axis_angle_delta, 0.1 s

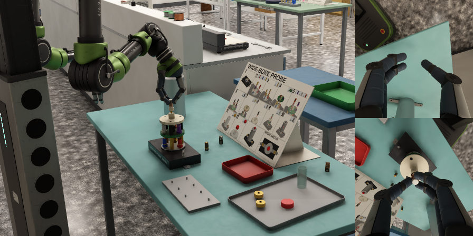R 364 -155 976, 0 1 -100, -59 81 1, 2, tips 0 -11 145, 12 9 146, -12 9 147. L 373 391 855, 0 0 -100, 64 77 0, 30, tips 0 24 145, 12 -23 146, -12 -22 146. Base. Camera -608 -1484 1511, 56 75 -34, 79 -61 -5

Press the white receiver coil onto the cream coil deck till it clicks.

right position: 0.0 0.0 -0.7; gripper: 0.0; thumb: 0.0 0.8 -0.3; index: 0.0 -0.7 -0.3; middle: 0.0 -0.9 -0.3
left gripper: 3.0; thumb: 0.0 -0.1 0.0; index: 0.0 0.0 0.0; middle: 0.0 0.0 0.0
base: 0.0 0.0 0.0
